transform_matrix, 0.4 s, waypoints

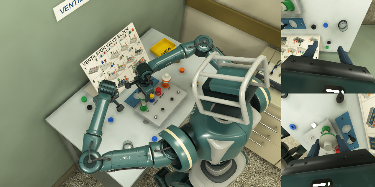R 426 89 144, 1 0 -100, 100 -4 1, 52. L 453 299 223, 29 1 -96, 0 100 1, 66. Base. Camera -213 564 1299, 47 -33 -82, -59 -81 -1
right matrix: 0.036 0.999 0.012 0.426 0.999 -0.036 0.004 0.089 0.004 0.011 -1.000 0.144; gripper: 0.052
left matrix: -0.956 -0.002 0.295 0.453 -0.001 1.000 0.006 0.299 -0.295 0.005 -0.956 0.223; gripper: 0.066
base: 0.000 0.000 0.000

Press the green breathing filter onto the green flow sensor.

right matrix: 0.006 1.000 0.008 0.420 1.000 -0.006 0.001 0.096 0.001 0.008 -1.000 0.136; gripper: 0.043
left matrix: -0.956 -0.002 0.295 0.453 -0.001 1.000 0.005 0.299 -0.295 0.005 -0.956 0.224
